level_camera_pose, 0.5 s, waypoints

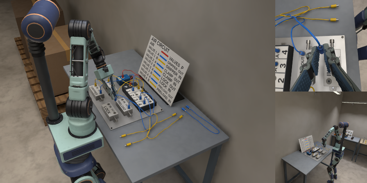R -135 996 1256, 38 82 -43, -75 0 -67, 13. Base. Camera 1161, 0 61 79, 100 -1 0
R466749564538582457425500433013 B500500500

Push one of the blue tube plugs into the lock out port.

R464765562544577453427500431000
